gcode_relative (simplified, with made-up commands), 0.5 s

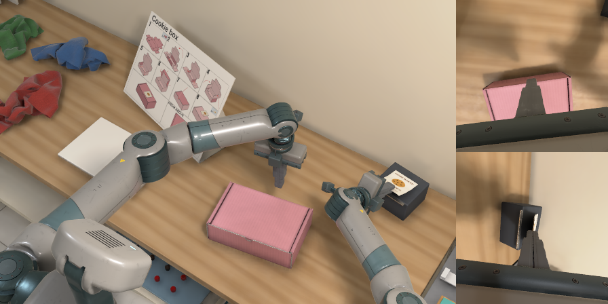R 889 -305 118, 82 -26 -51, 48 -15 86, 0. L 765 -34 131, 7 1 -100, 5 -100 0, 0. Base. Camera -335 -474 1581, 58 32 -75, 46 -89 -2

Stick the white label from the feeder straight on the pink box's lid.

T1 G91 G1 X-34.2 Y35.5 Z54.3 A0.1 B0.0 C4.2 S0.1
T2 G91 G1 X0.0 Y0.0 Z0.0 A0.0 B0.0 C0.0 S0.1
